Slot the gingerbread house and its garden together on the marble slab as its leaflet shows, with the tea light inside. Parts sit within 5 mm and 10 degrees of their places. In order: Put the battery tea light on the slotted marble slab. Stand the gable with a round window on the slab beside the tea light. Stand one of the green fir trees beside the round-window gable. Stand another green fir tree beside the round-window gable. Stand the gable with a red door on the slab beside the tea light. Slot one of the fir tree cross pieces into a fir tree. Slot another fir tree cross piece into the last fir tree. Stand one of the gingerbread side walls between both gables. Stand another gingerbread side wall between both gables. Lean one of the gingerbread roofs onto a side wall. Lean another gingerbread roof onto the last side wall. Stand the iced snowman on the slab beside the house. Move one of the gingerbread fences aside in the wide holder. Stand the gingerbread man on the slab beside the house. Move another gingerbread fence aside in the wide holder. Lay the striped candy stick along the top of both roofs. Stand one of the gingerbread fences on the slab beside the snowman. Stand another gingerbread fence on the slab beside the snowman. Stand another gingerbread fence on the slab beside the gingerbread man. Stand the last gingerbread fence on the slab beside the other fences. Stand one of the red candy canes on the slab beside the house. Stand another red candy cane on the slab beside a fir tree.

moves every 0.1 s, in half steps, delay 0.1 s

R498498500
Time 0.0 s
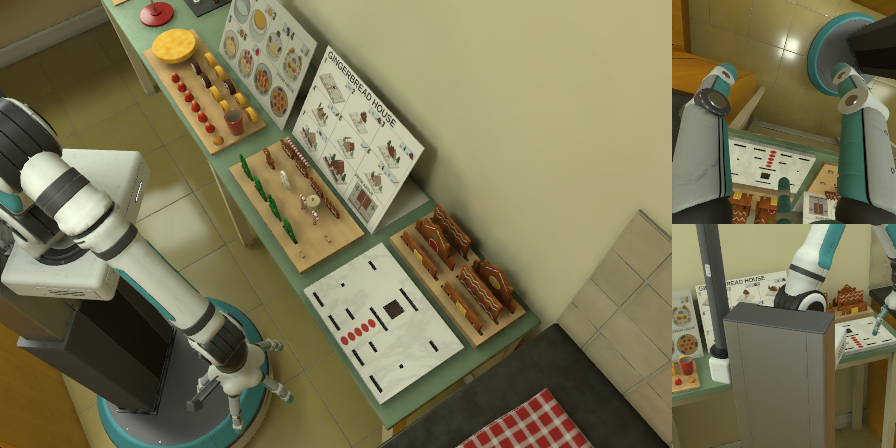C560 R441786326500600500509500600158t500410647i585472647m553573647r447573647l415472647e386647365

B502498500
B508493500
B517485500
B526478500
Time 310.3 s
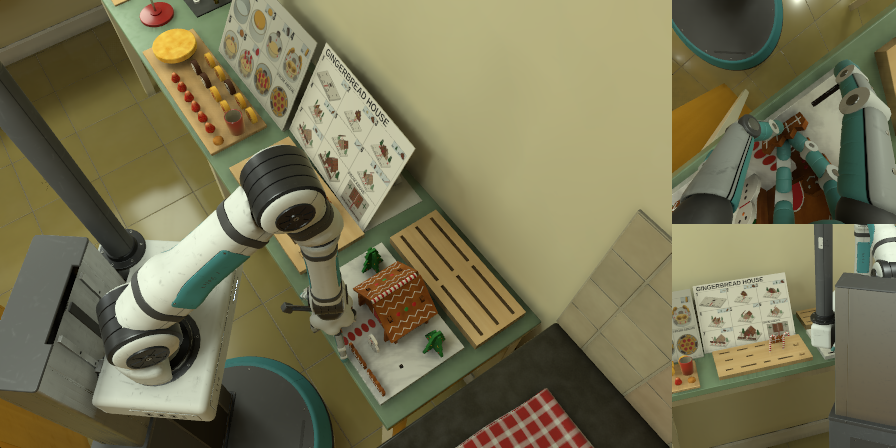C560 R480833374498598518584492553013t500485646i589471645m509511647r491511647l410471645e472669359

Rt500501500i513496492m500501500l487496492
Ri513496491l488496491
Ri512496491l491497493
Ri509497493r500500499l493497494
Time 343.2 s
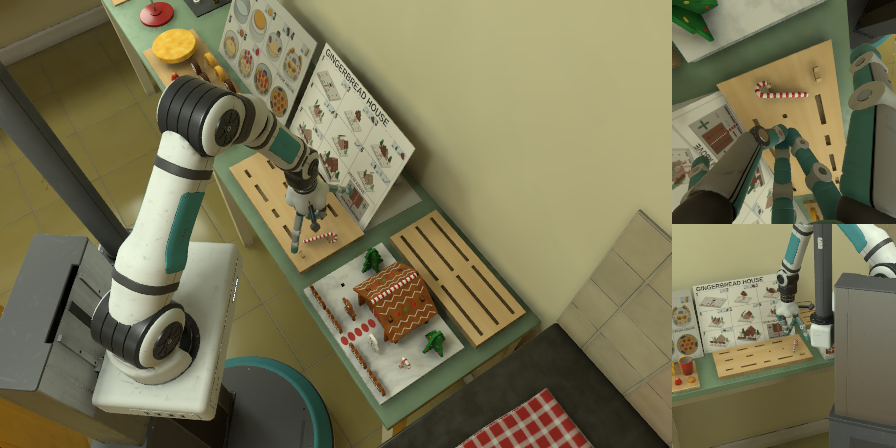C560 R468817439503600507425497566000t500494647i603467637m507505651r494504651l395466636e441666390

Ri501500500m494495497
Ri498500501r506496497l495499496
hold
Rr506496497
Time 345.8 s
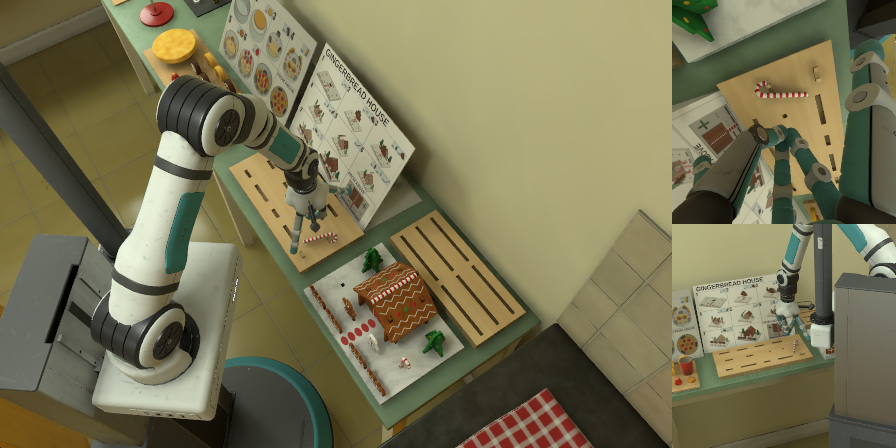C560 R468817438503600507425497566000t500494647i605466636m506504650r494504650l396466637e441666390

R500502496496526498500t500481501i508497493m509515497r491516498l496499496
R499504496495540495500t500484501m509515498r491516499l496498496
R497504494495550495500t500491500m507511499r493511498l494498494
R497506494493556495500l494498494
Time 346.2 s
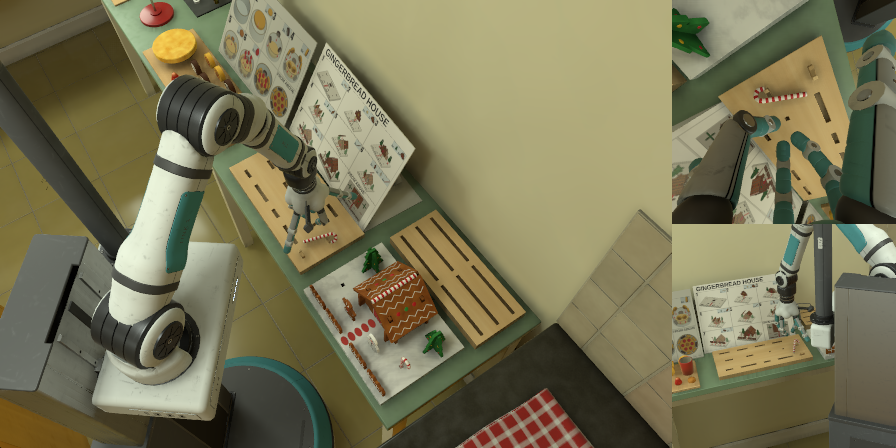C560 R468817438505600503439501579026t500477647i612463630m512515647r487516648l393466635e440666391

R499506494490558497500r499502499
R501506494490560499500
R501506494492560499500t500501500m499500500r501499500l498499498
R501508494492558499500
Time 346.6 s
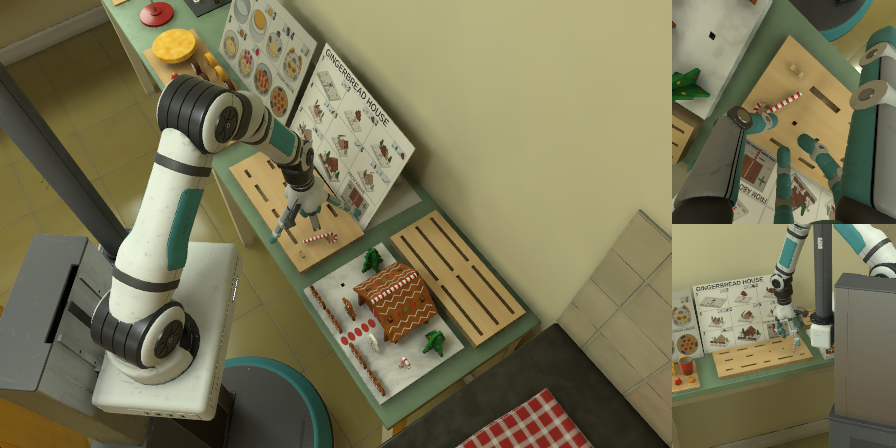C560 R468819437507600494477507597036t500474647i613463629m516520647r484521647l392465633e440669394

R499508494490558501500
R501506494490560501500l495498495
R501506494492560503500
R501506494491558505500l497499498
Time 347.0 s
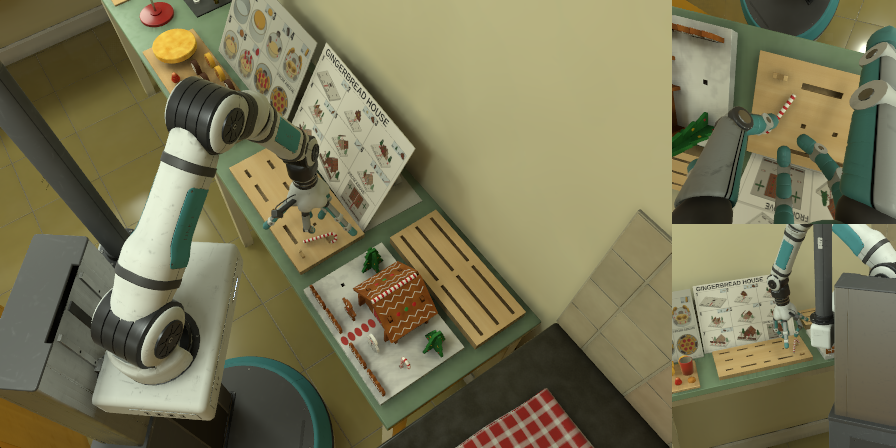C560 R469821436503599485521514597034t500475647i613463629m515520647r485520647l392465634e441673396

R501506492493558505500l497499498
R501506492493558505500l497499497
R501508492493558507500
R501508494495558507500l498500498
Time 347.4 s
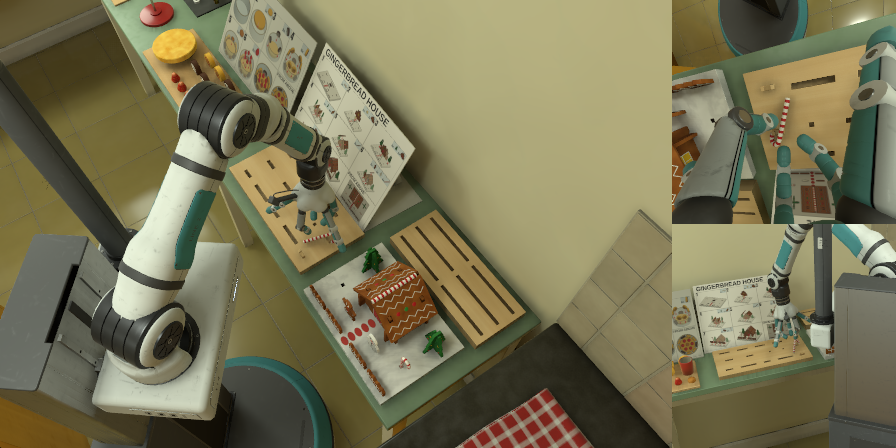C560 R469822435491598480559521578034t500475647i613463629m515520647r485520647l389464631e445677397

R501506494495558507500
R501506492495558507500l497499497
R501506490497558510500
R501506490499556510500
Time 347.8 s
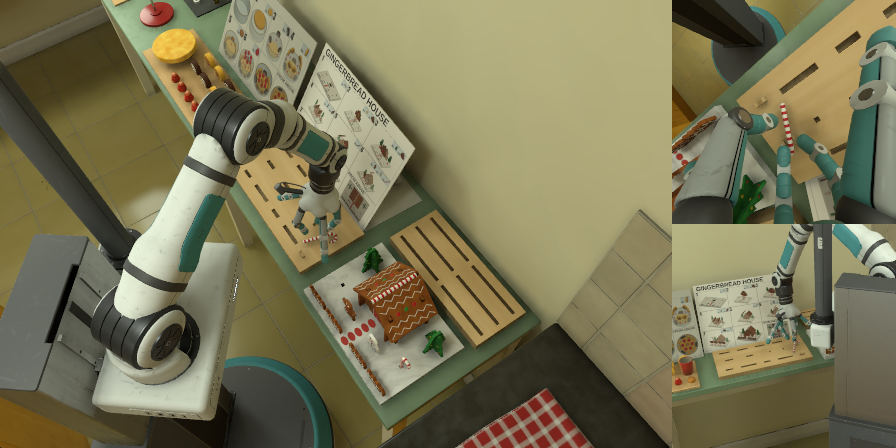C560 R469824434478596483585528545034t500475647i613463629m515520647r485520647l390464631e450680396

R501506492499548508500
R501506494499536506500
R499506496500522502500
R498506498502510500500
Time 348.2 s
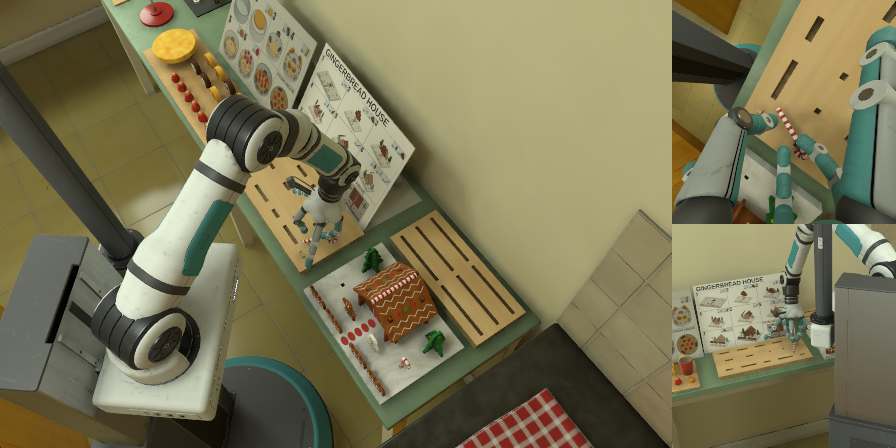C560 R469826433467594491593533512034t500475647i613463629m515520647r485520647l389464631e455681393

R498504498502504500500
R498502498
hold
R498500498500500500500
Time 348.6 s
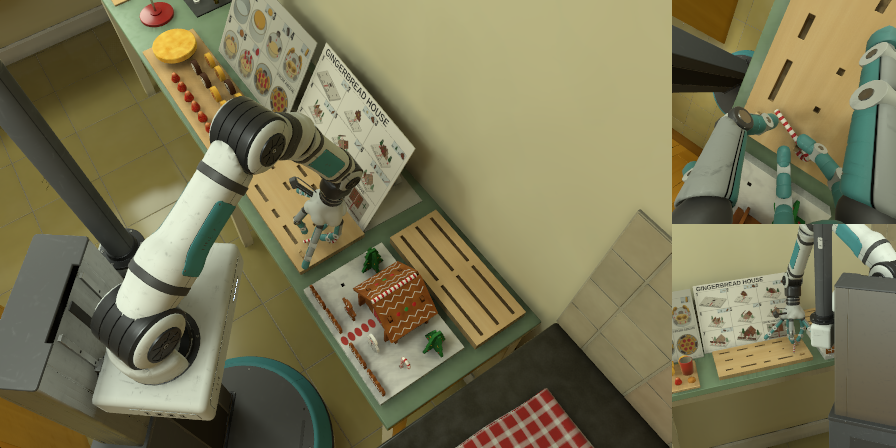C560 R469827432467594494594534507034t500475647i613463629m515520647r485520647l389464631e456682393

R498498498
hold
hold
hold
R496504498
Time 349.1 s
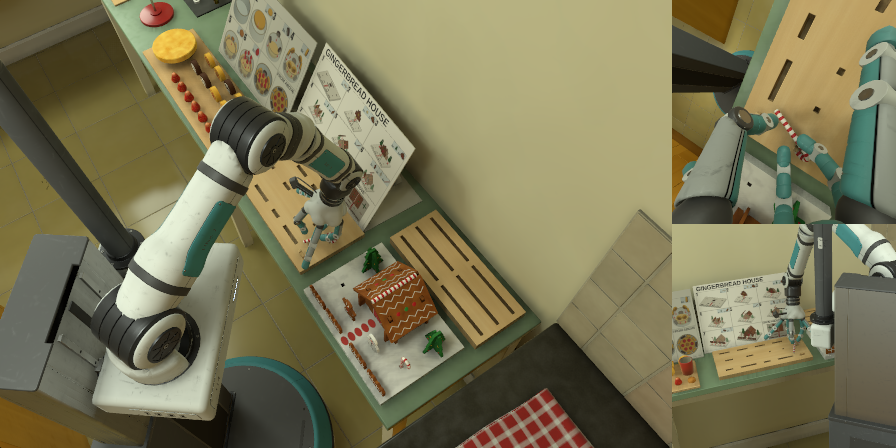C560 R469827432466594494594534507034t500475647i613463629m515520647r485520647l389464631e456682393

R496510498
R496516500
R498520500
R498522498
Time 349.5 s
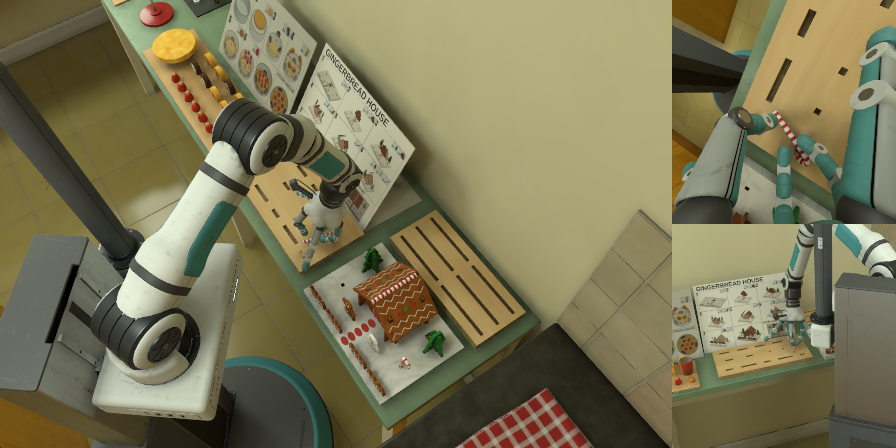C560 R469830433466594494594534507034t500475647i613463629m515520647r485520647l389464631e456684394

R498516498500500500500
R496510498
R496506498
hold
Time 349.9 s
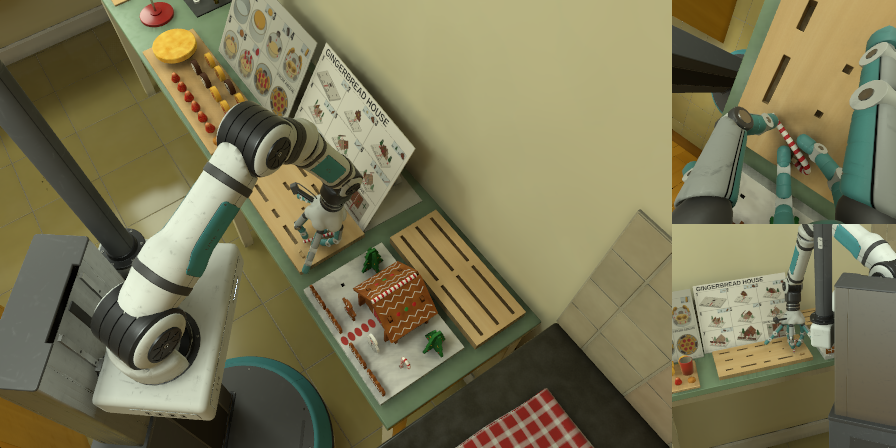C560 R468834432466594493594534507034t500475647i613463629m515520647r485520647l389464631e457687395

hold
Rt500502500m499498500r501499500l499500499
R498498500t500505500m497495500r503496500
R498500500t500505500m496495500
Rt500505500m496495500r503496500
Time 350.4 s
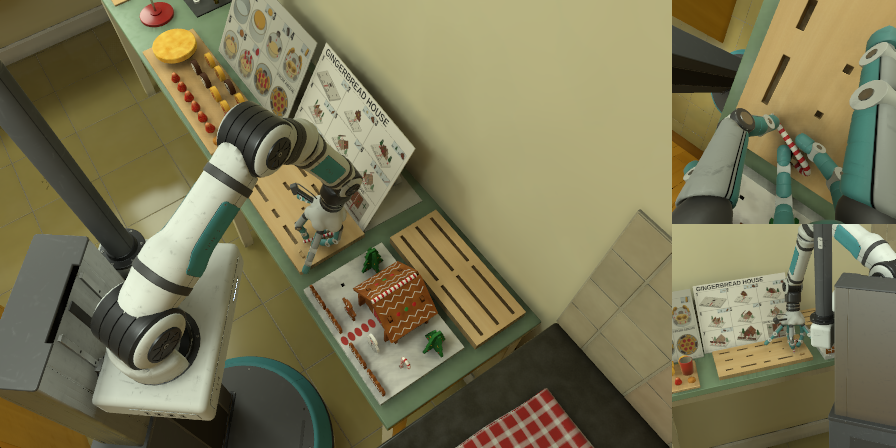C560 R468834433466594493594534507028t500478647i613463629m513517647r487518647l390464631e457687395

Rt500505500m496495500r503496500
Rt500505500m496495500r503496500
Rt500505500m497497499l497499497
Rt500505500m499500499r501500499
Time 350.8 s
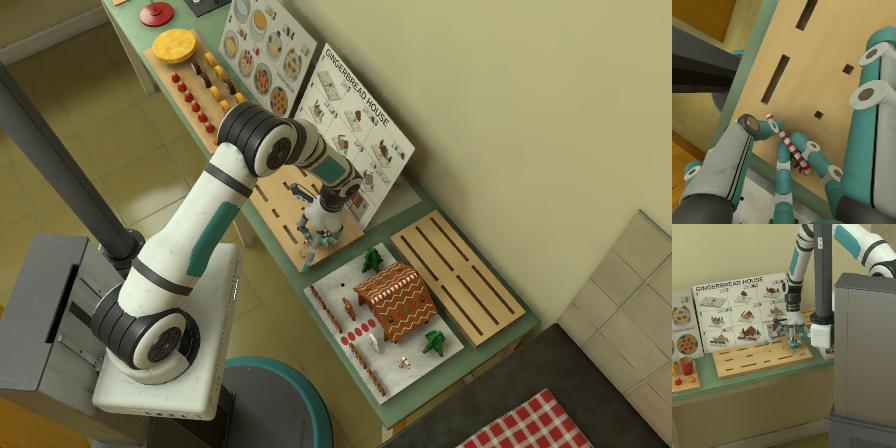C560 R468834433466594493594534507017t500485647i613463629m510513648r489514648l390464632e457687395

Rt500505500
Rt500505500
R498498498t500506500
Rt500502499m497497499r502498499
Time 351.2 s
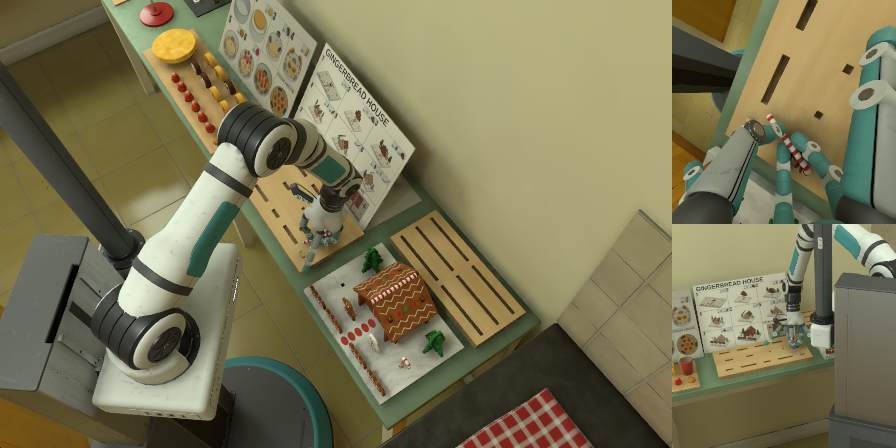C560 R468834433466594493594534507015t500490647i613463629m510513647r488515647l389464631e457687395

Rt500505496i498501502m496495497r504495497l500500499
Ri496502504m496495497l502501502
Rt500505497i495502505m496495497r505495497l503501502
Ri495502504l502501502
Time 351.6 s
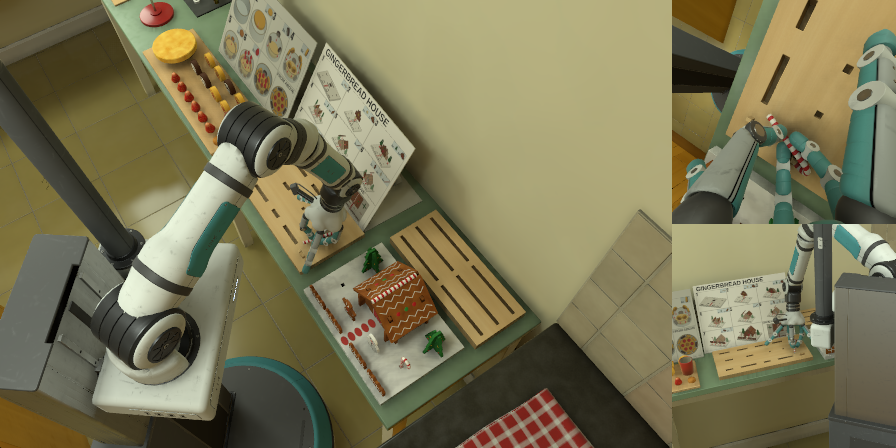C560 R468834433466594493594534507010t500493645i610464632m509511646r489514646l392465634e458687395

R498500498
Ri497501502l504501503
R498502498i495501503l502500501
Ri494502504
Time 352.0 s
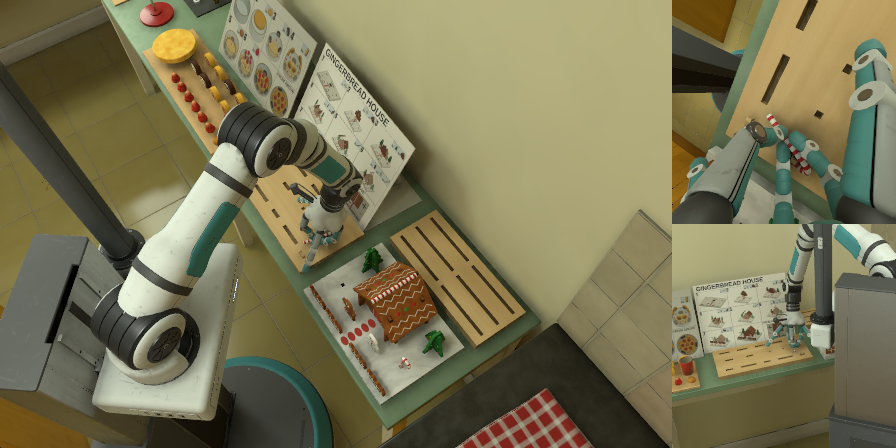C560 R469834433466594493594534507009t500494645i605466635m509510646r489513646l395466636e458687395

Rl502501501
Rl504502503
hold
hold
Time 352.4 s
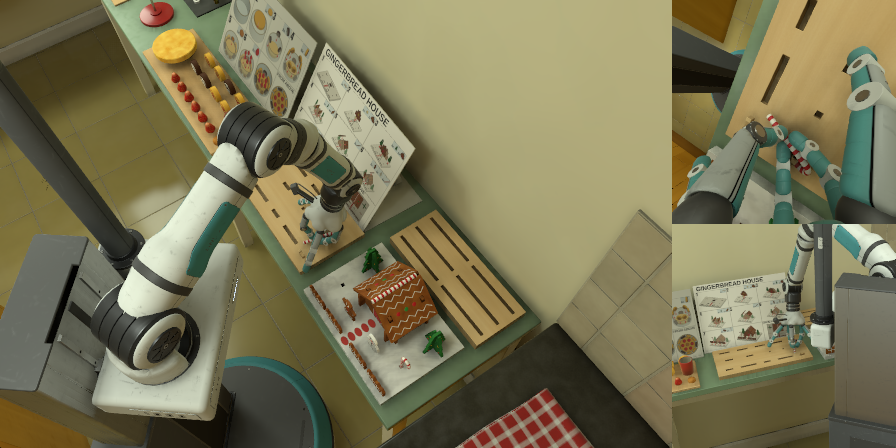C560 R469834433466594493594534507009t500494645i600468639m509510646r489513646l398467638e458688395

R496500498
R496498498
R496496498
R494492497
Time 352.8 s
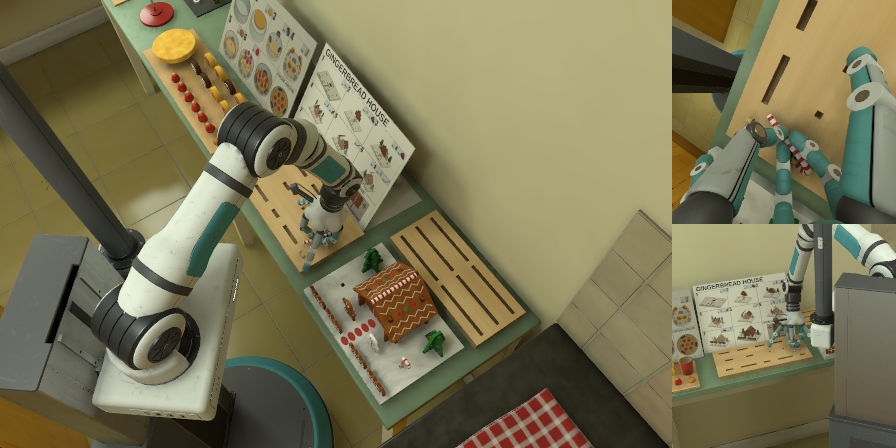C560 R468834432466594493594534507008t500494645i600468639m509510646r489513646l400468639e458687395

R492490497r504496498l501500500
R492490497m495498498
R492490497t500502499i498501502r505496497l502500501
R492490497t500503498i496501503m495498497r505495497l504501502
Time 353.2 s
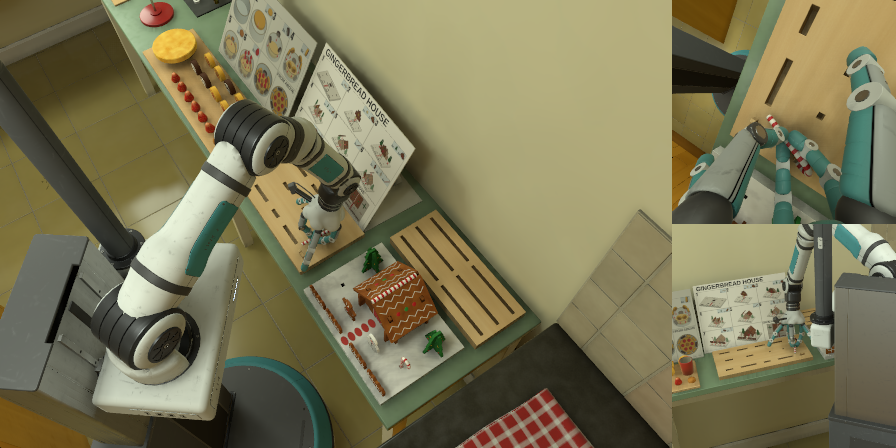C560 R467833432466594493594534507006t500496644i600468639m509508645r489512646l401468639e457686395

R492490497i494502504m495497497l505502503
R490492497t500503498r506495496l506502503
R490492497l505502503
R492494497i497501501m494498498l505501503
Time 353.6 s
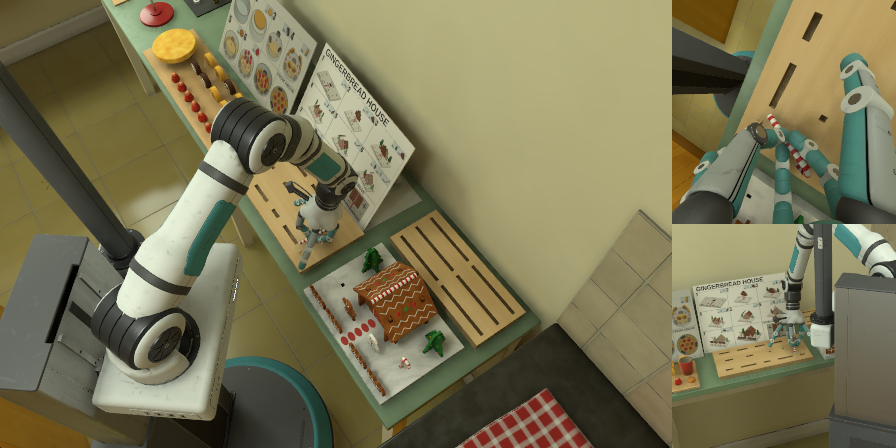C560 R466831432466594493594534507004t500496643i595469643m509507645r489511646l406470642e456684395

R494494497r506496497
Ri497501501
R496496498i497501501m494498497l501501501
R497492496l501501500
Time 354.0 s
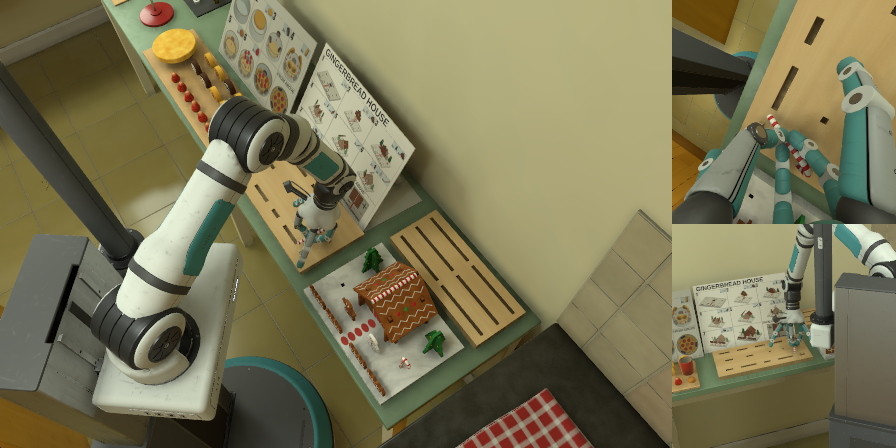C560 R465830432466594493594534507004t500496643i591471644m509507645r489511646l410470645e455683395

R496484498
R498478498t500503498
R498474498
R498476498
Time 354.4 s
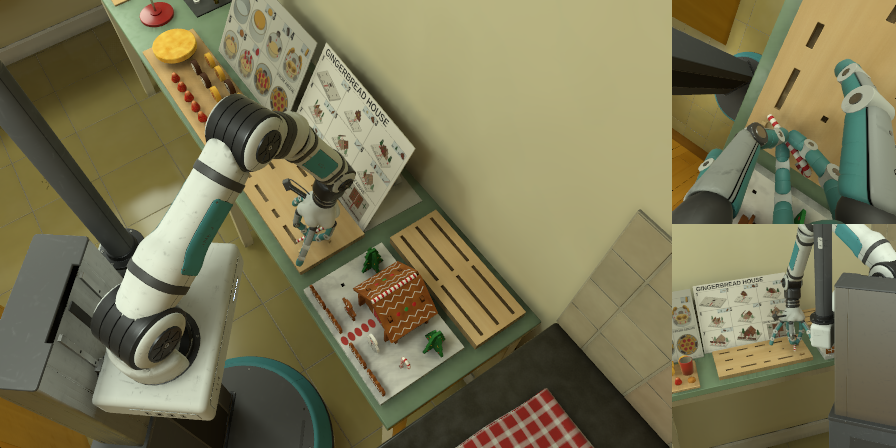C560 R465827432466594493594534507004t500497643i589471645m509507645r489511646l411471645e454681394

R498482498r507496496
R500490500
R498494498
R498496498
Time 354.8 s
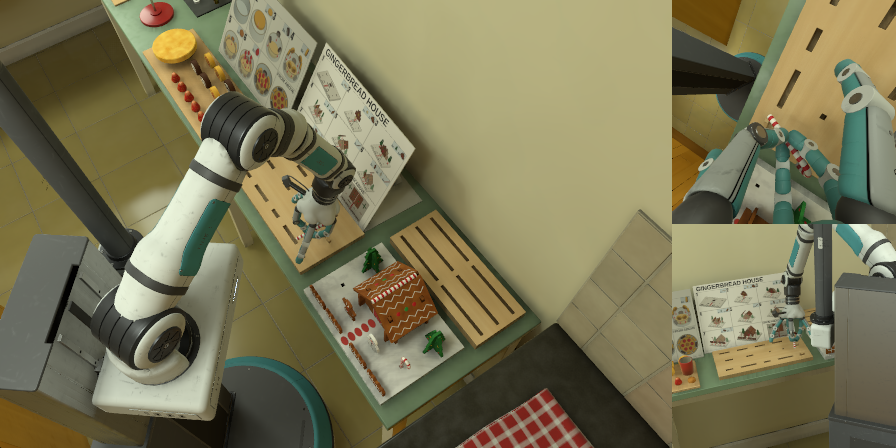C560 R465824432466594494594534507004t500497643i589471645m509507645r490511646l411471645e454678393

hold
hold
Rr507497497
hold
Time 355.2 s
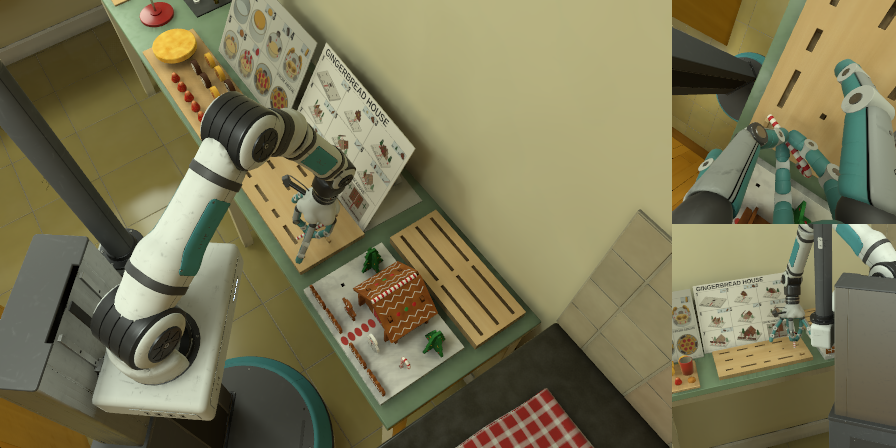C560 R465824432466594493594534507004t500497643i589471645m509507645r490511646l411471645e454678392

hold
R498500502500504496500
R500500504501508488500
R499500510505514478500
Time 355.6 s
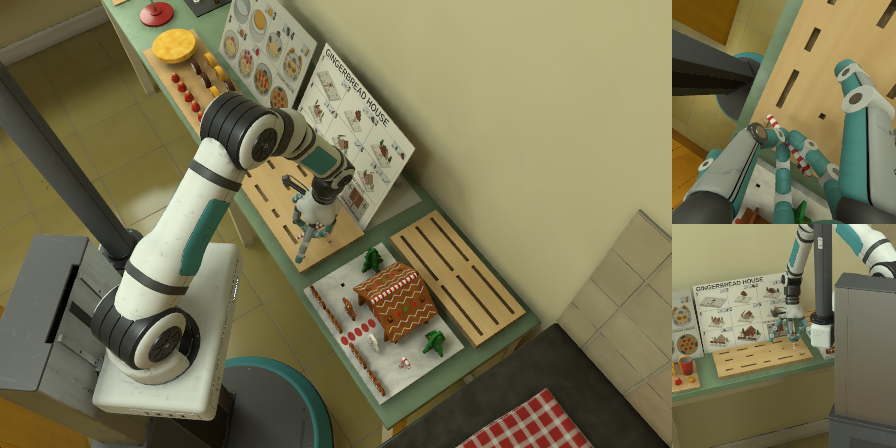C560 R465824432468595494595532505004t500497643i589471645m509507645r490512646l411471645e453678393

R498500514506522468500
R500500516502524464500
R500500516502524464500
R500502516502522468500
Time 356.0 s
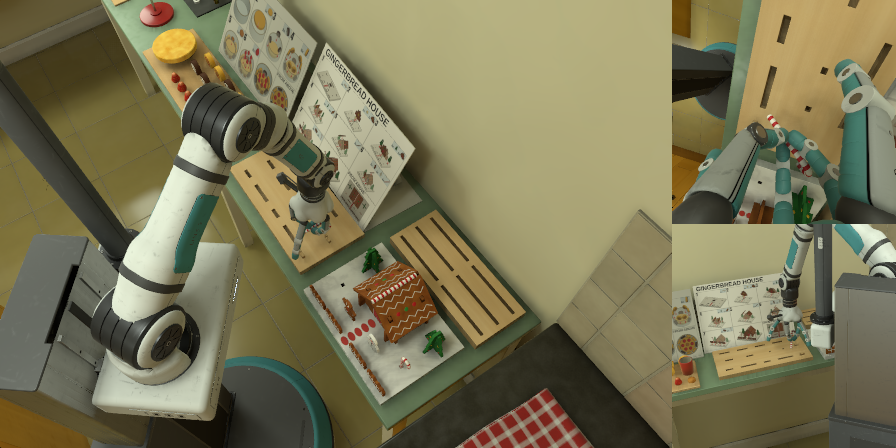C560 R466825435490599500599510491004t500497643i589471645m509507645r490512646l411471645e447674393

R500502514500520470500m493499497r507496496
R500502514499520472500
R498500514499520474500
R498502514497520473500
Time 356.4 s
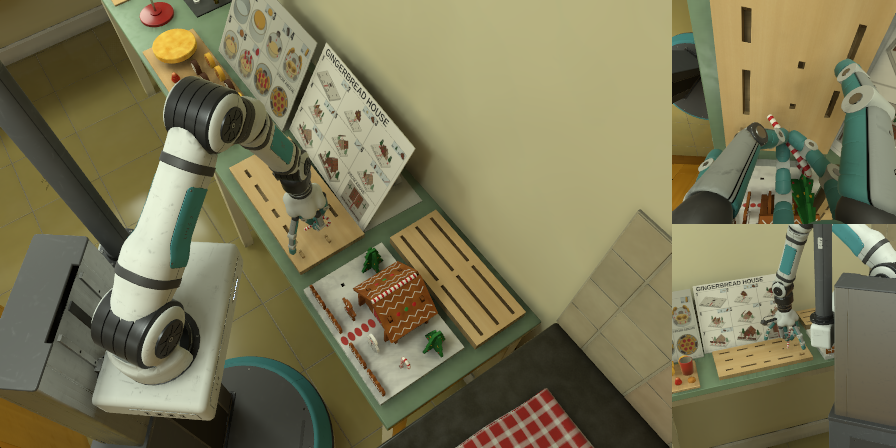C560 R467826439511599500597489476004t500497643i589471645m509507645r490512646l411471645e440672396

R500502514495520473500
R502502516494522469500
R504502517492522467500
R502504518492522469500
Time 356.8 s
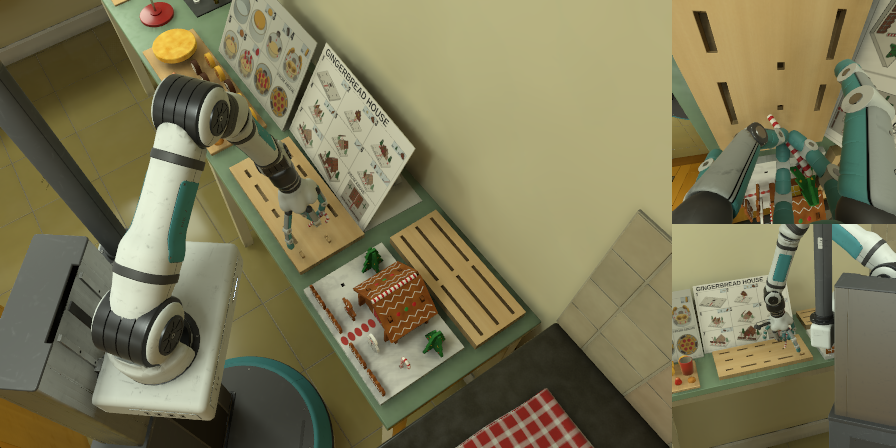C560 R468826442531595493588469463004t500497643i589471645m509507645r490512646l411471645e434675401

R500504514493520471500
R501504508494514481500
R500506502497508490500
R500504500
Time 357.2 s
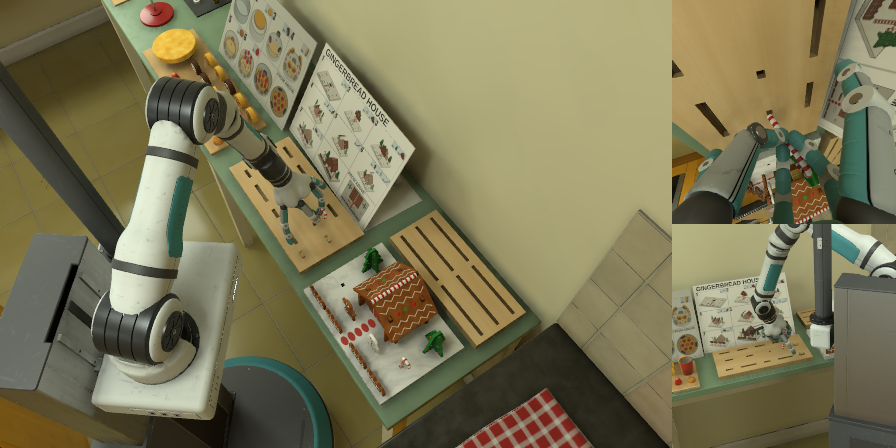C560 R469827445545588484576453455004t500497643i589471645m509507645r490512646l411471645e428682407

R500502498
hold
R500500498m493499498
hold
hold
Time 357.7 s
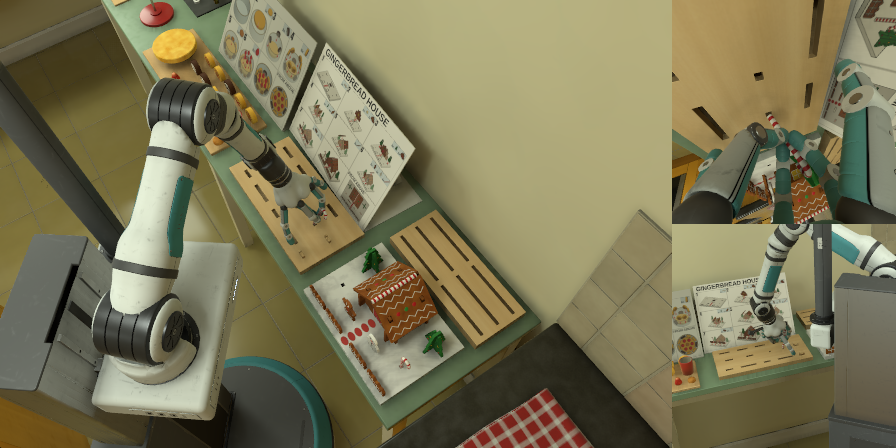C560 R469828445546587483575452454004t500497643i589471645m509507645r490512646l411471645e428684408

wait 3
R500498498
hold
hold
R500500496
R500502496498500500500
R500504496
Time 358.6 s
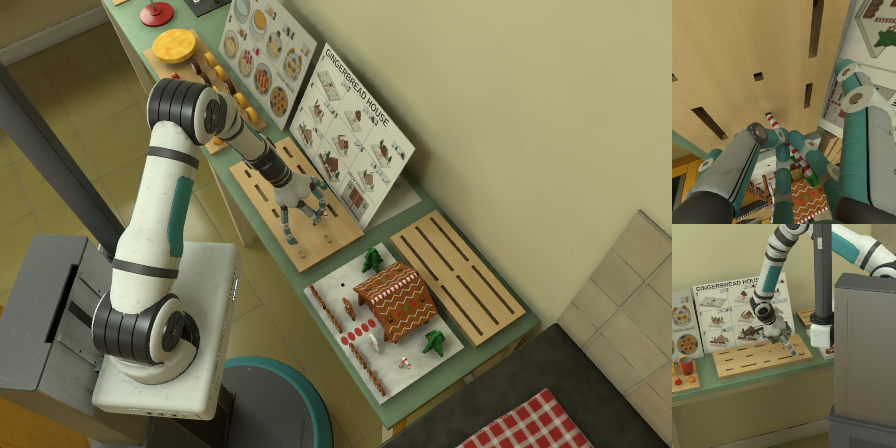C560 R469828445546587483575452454004t500497643i589471645m509507645r490512646l411471645e428684408

R500504498
R500504498
R500504498
Rm493498497
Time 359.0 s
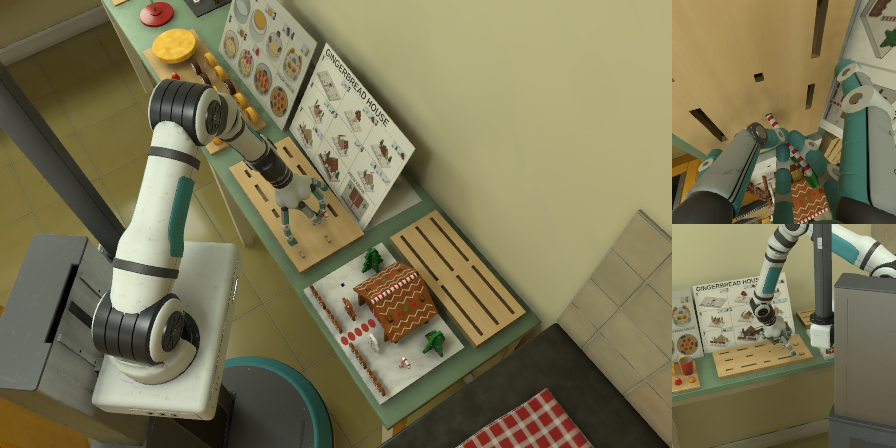C560 R469830445546587483575452455004t500497643i589471645m509507646r490512646l411471645e428685409

R498500498
R496498500
R494498499
R492498499
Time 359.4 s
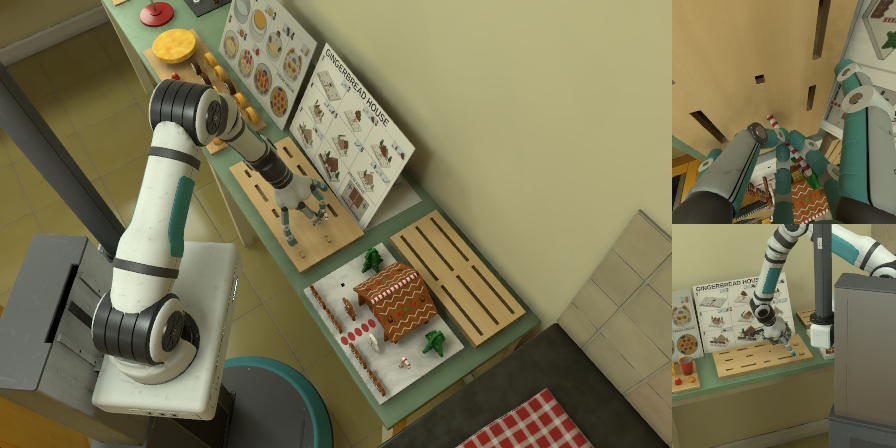C560 R469830445546587483575452455004t500497643i589471645m509507645r490512646l411471645e428685409

R492498499
R492500501r507497497
R492502501m494497497r505495497
R494502499
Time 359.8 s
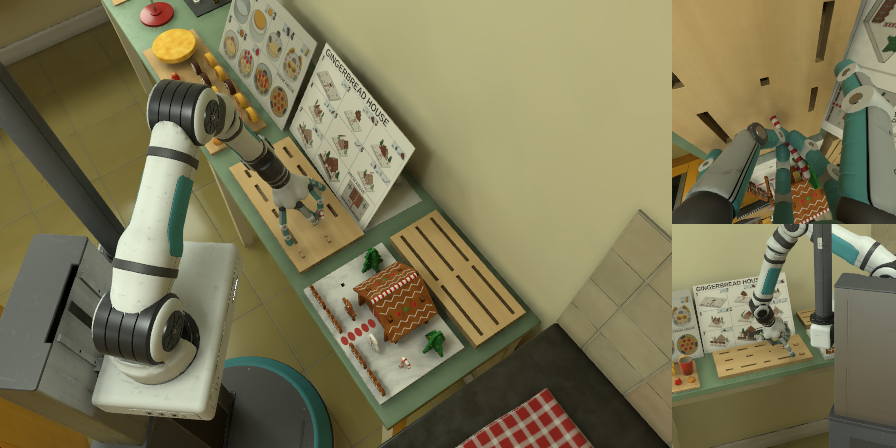C560 R467830446546587483575452455004t500497643i589471645m509507645r490512646l411471645e427685409

R494502499
R494502499
R496500500m495499498
R496498500r506496496
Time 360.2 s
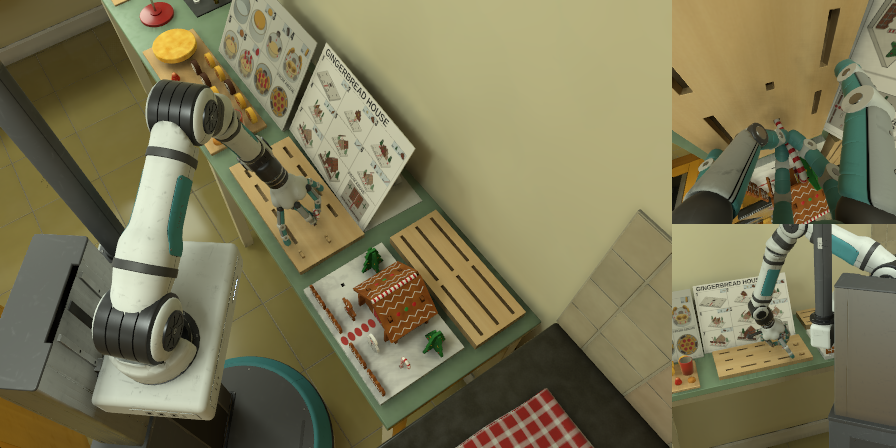C560 R466831446546587482575452455002t500498642i589471645m508506645r489510646l411471645e426686410

hold
Rt500501500
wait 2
Rm494499498
R498498498t500502499
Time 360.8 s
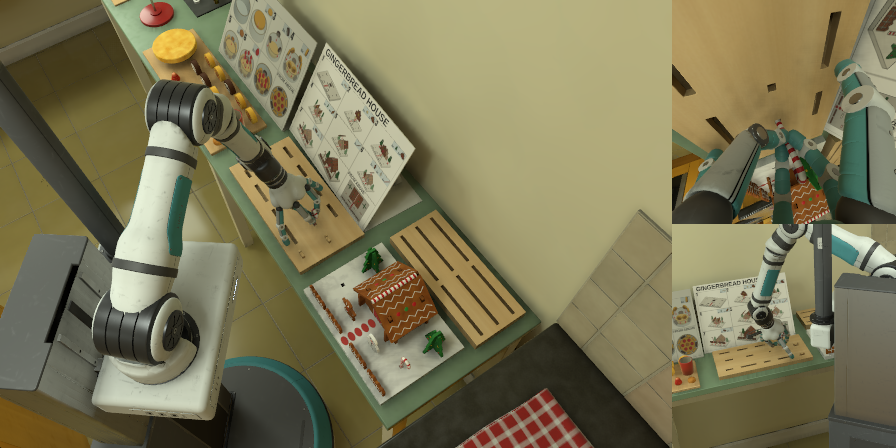C560 R465831446546587482575452455002t500498643i589471645m509506645r489510645l411471645e426686410

hold
hold
Rr507496497
Rt500501499m495499498r505497497
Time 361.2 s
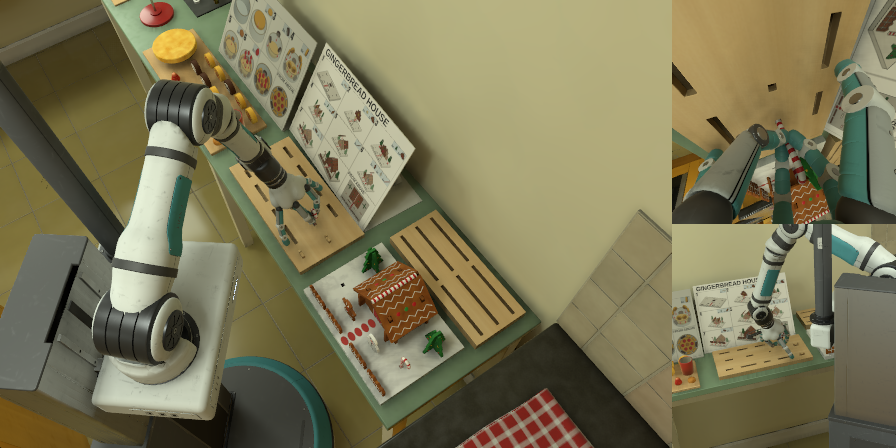C560 R465831446546587483575452455002t500498643i589471645m508506645r489510646l411471645e426686410

R498500500t500500499m498500499r502499499
Rt500499500m500501500r500500499
R496500500r500501500
R496498500t500499501m500501500r500501500
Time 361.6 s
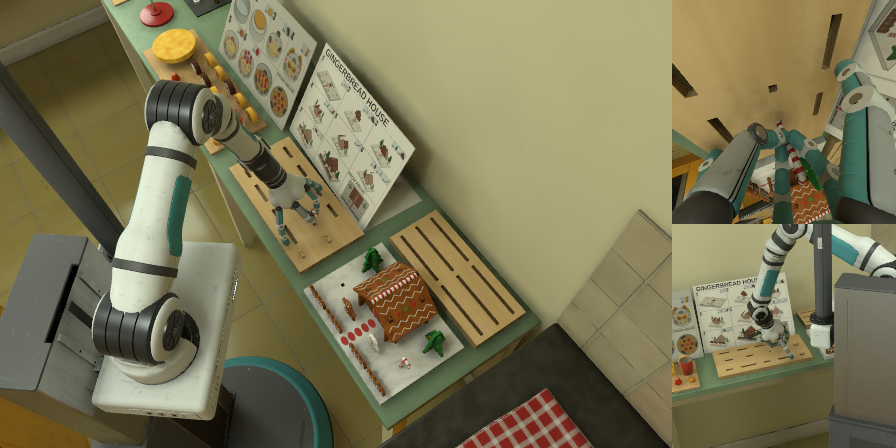C560 R465831446546587482575452455004t500498642i589471645m509506645r488511646l411471645e426686410

R496500500t500498501m501501500r500501500
R496500501t500496501i502499499m502503500r499503500l498499499
Rt500489502i509497496m504508501r496507500l491497495
R498498500t500484502i513496493m505512501r495510500l487496493
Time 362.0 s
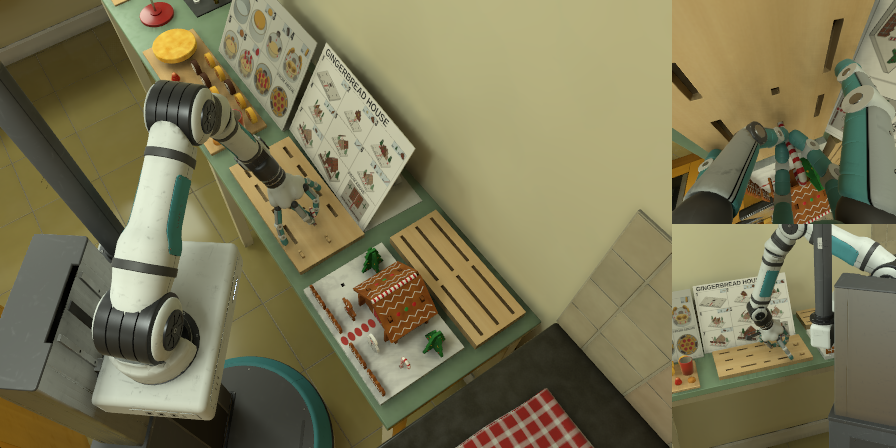C560 R464831447546587482575452455009t500495644i590471644m511508645r488513646l410471644e425686410

Rt500484502i513496492l483494489
R498498500i512496491m502506501r498505501l486495491
Rt500495501i511496491r500501501l491497493
R498500498t500498501r501499501l494498495
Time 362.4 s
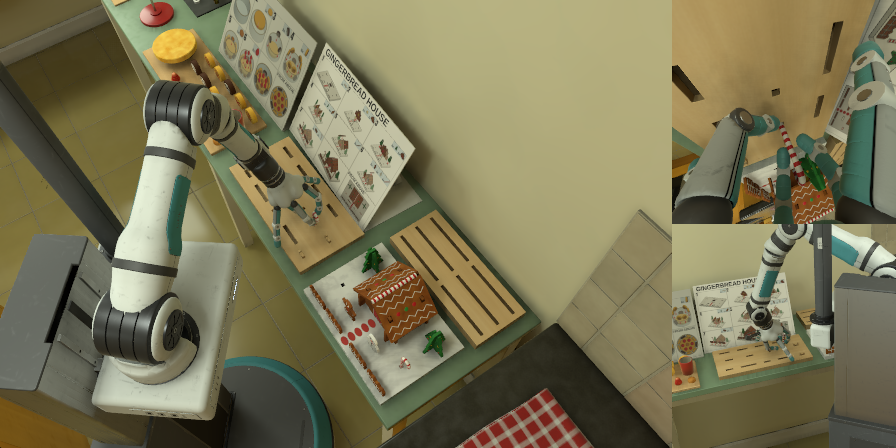C560 R464831447546587483575452455034t500477646i606466635m515519646r483522646l392465633e425687410

Ri505498496r502498500
hold
Rl499500499
Rr501499500
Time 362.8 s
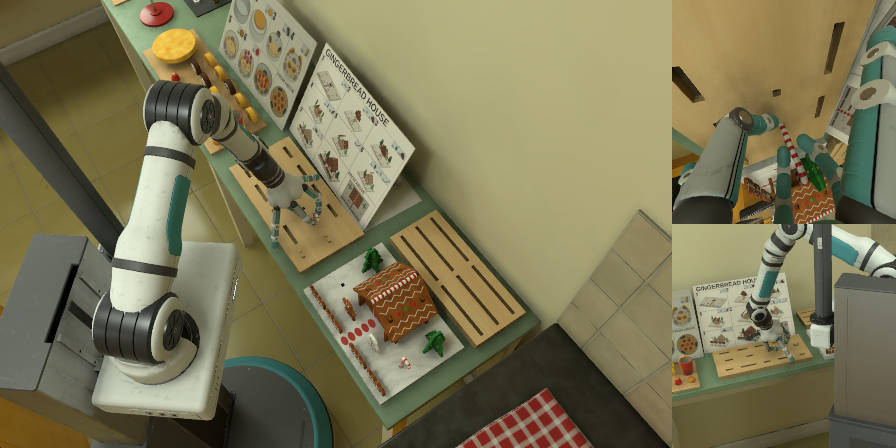C560 R464832447546587482575452455033t500476647i613463629m515519647r485520647l388463630e425687410

hold
hold
R492492497
R486486496
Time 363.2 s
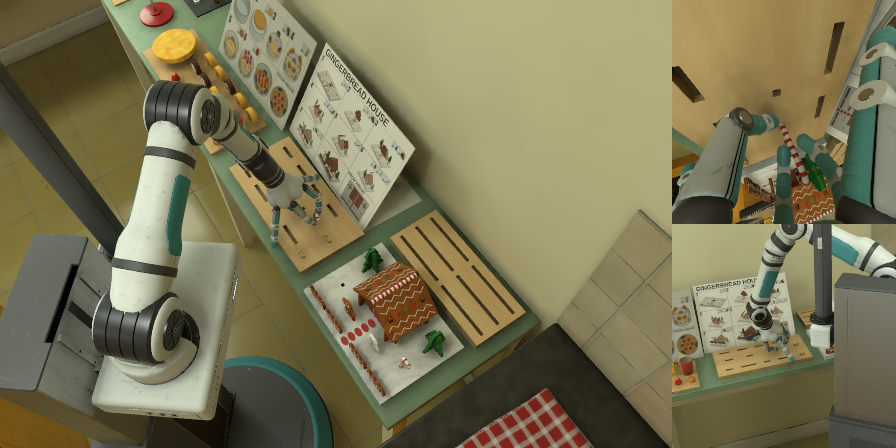C560 R464831447546587482575452455033t500476647i613463629m515519647r485520647l387463629e425687410

R476478495
R472476495
R478480495496492503500
R491486495491484507500
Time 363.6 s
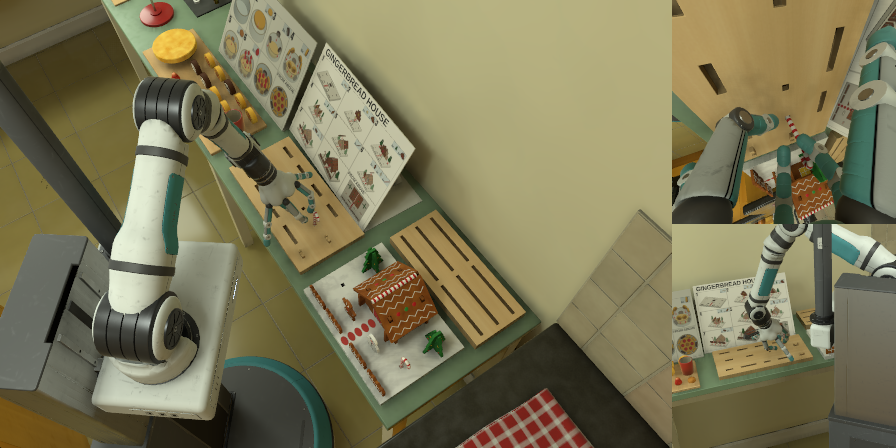C560 R459827447546587483576452456033t500476647i613463629m515519647r485520647l387463629e422683409

R499490494484474512500
R501490494480464516500
R497490492475456519500
R493488489475452523500t500502500m498499500r501498500
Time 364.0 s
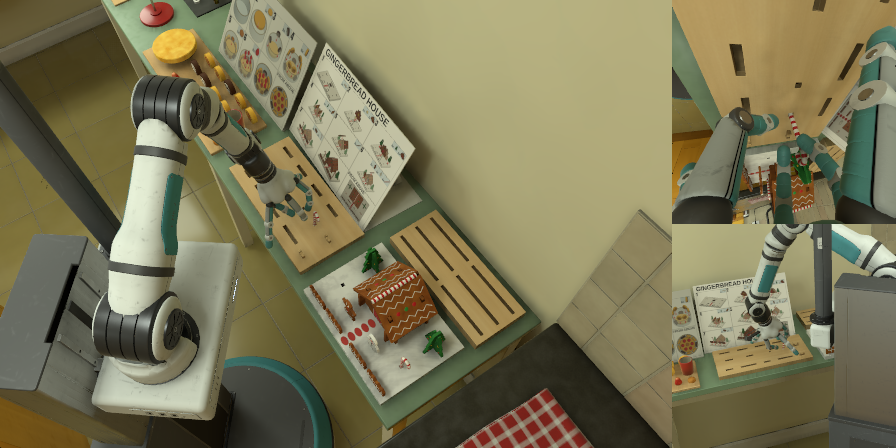C560 R458825446541589481587455480033t500476647i613463629m515519647r485520647l387464629e422681408

R492488487477450523500t500505500m496496500r503496500
R488488484479448524500t500505500r503496500
R484490482479448524500t500503499m499498499r502498499
R484488482481448524500t500506497i498501502m497496497r504495497l504501503
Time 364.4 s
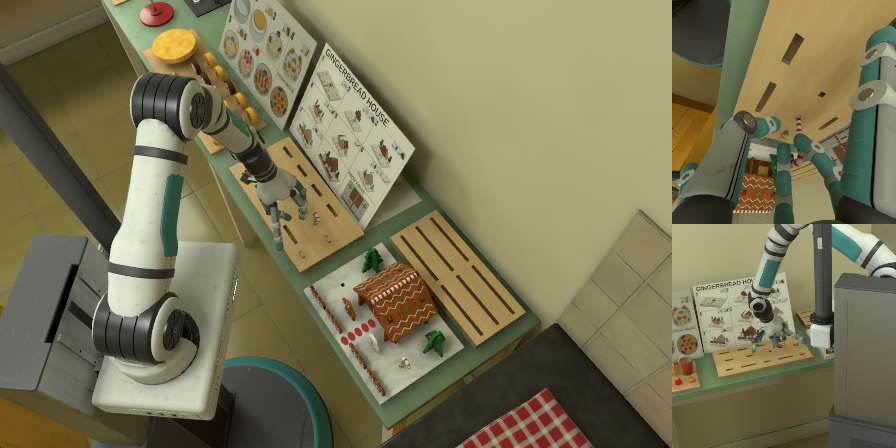C560 R455823443533592480593471521024t500481647i613463629m512516647r488516647l387464629e424677406

R484488482483446522500t500501500i500500499m499499500r501499500l500499500
R482488480483446522500t500499501i500500499m500500501l499500499
R482488482485446522500
R484490482487446523500
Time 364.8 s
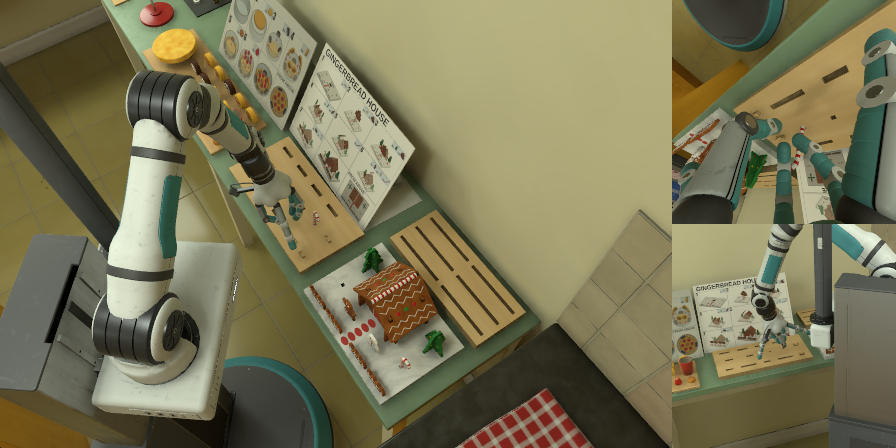C560 R452821439526594479580491559021t500482646i612464630m511515646r489515646l388463630e424673403

R488488484489446523500i500500501
R490488485491446523500
R493488489493444521500i500500501
R497488490493444521500
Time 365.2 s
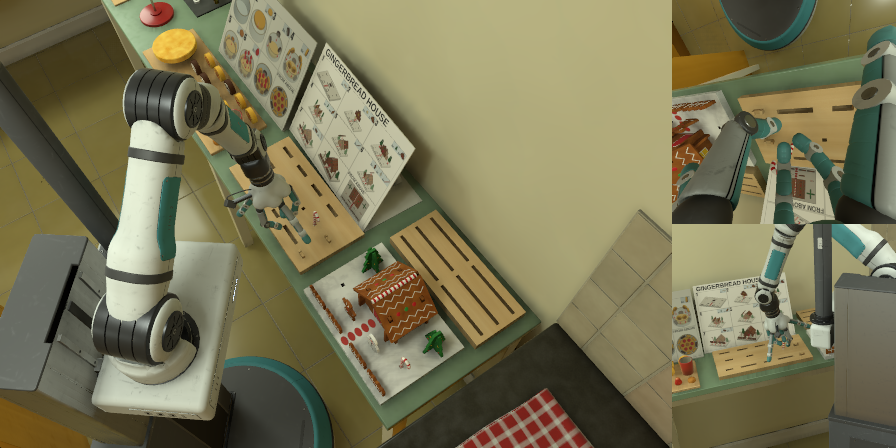C560 R449819436518597481551507586021t500481646i613463629m511515647r489515647l387464629e425670400

R501490492494444519500
R505488495498444520500i501500499
R508488497500444520500
R512488499500442518500
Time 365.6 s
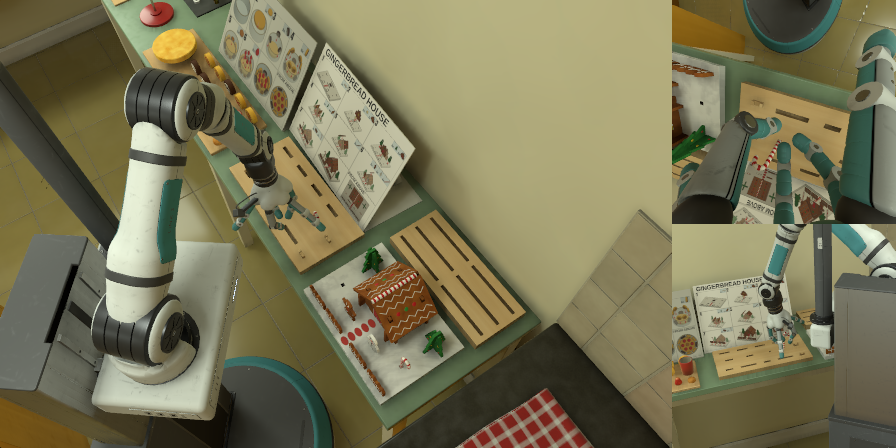C560 R449817436511598484510515598021t500481646i611464631m511515647r489515647l387464629e427667397

R518490504500442516500i502499498
R521488507502442514500
R525488507504442515500
R525488507504442515500i501500499
